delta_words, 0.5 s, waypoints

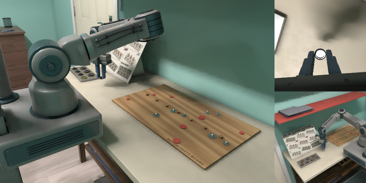R -187 423 1090, 0 100 0, 89 -1 -45, 24. Base. Camera 484, 1 43 90, 100 -2 0

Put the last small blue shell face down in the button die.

R left 97 down 4 away 72 ccw 8 close 5 B500500500
